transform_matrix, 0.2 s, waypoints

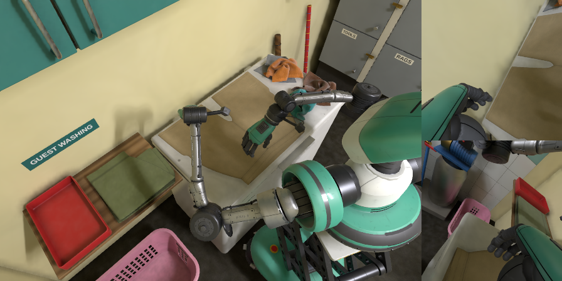R 318 218 1015, 0 -1 -100, -27 96 -1, 50, tips 15 15 124, 21 80 126, 4 79 125, -13 80 121, -28 82 109. L 449 431 1093, 1 7 -100, -99 10 0, 96, tips 15 7 124, 21 -103 125, 4 -105 126, -12 -102 122, -28 -101 104. Base. Camera -167 531 1906, 55 -14 -83, -31 -95 -4
right matrix: -0.963 -0.270 0.002 0.318 -0.270 0.963 -0.009 0.218 0.001 -0.009 -1.000 1.015; gripper: 0.050; thumb: 0.015 0.015 0.124; index: 0.021 0.080 0.126; middle: 0.004 0.079 0.125; ring: -0.013 0.080 0.121; little: -0.028 0.082 0.109
left matrix: -0.105 -0.994 0.010 0.449 -0.992 0.105 0.074 0.431 -0.074 -0.002 -0.997 1.093; gripper: 0.096; thumb: 0.015 0.007 0.124; index: 0.021 -0.103 0.125; middle: 0.004 -0.105 0.126; ring: -0.012 -0.102 0.122; little: -0.028 -0.101 0.104
base: 0.000 0.000 0.000

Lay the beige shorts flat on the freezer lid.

right matrix: -0.965 -0.261 0.002 0.311 -0.261 0.965 -0.008 0.235 0.000 -0.009 -1.000 0.999; thumb: 0.015 0.014 0.124; index: 0.021 0.079 0.126; ring: -0.013 0.081 0.121
left matrix: -0.292 -0.955 0.057 0.486 -0.936 0.298 0.187 0.471 -0.195 0.002 -0.981 1.060; gripper: 0.085; thumb: 0.015 0.003 0.125; index: 0.021 -0.099 0.126; middle: 0.004 -0.098 0.125; ring: -0.012 -0.096 0.122; little: -0.028 -0.099 0.105
